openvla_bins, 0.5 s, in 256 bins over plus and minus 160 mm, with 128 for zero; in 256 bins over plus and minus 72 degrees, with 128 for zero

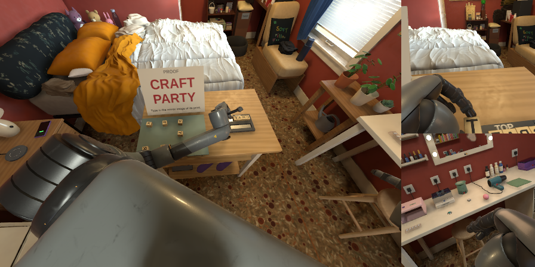R 534 139 349, 39 -20 90, 83 50 -25, 96, tips 17 -13 122, 29 106 123, 6 107 125, -18 107 121. L 161 -109 755, 53 28 80, 29 83 -48, 11, tips 16 -26 123, 25 -65 124, 6 -44 64, -14 -42 56. Base. Head 27 58. Camera 1449, 0 -54 -84

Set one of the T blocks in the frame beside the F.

128 128 128 128 128 128 255 128 128 128 128 128 128 128 128 128 128 128 128 134 132 135 128 128 128 0 129 127 128 128 128 128 128 127 128 128 127 128 128 128 128 128 128
